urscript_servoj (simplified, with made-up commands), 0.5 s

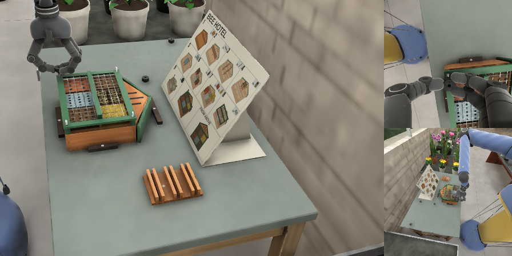R joints 91 47 -126 134 -63 -25 -170, 468 -253 106, 3 -2 -100, 95 -31 4, 11, tips 0 -18 157, 15 15 159, -15 15 160. Torso joints 912. Base. Camera 281 -1409 754, 40 69 -60, 89 -45 7
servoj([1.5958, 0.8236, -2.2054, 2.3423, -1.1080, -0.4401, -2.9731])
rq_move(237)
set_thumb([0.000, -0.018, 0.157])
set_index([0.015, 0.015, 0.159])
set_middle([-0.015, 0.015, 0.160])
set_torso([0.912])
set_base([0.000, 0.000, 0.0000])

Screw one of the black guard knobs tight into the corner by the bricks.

servoj([1.5699, 0.8313, -2.1763, 2.3474, -1.1146, -0.4609, -2.9738])
rq_move(255)
set_thumb([0.000, -0.005, 0.150])
set_index([0.015, 0.003, 0.153])
set_middle([-0.015, 0.002, 0.153])
set_torso([0.907])
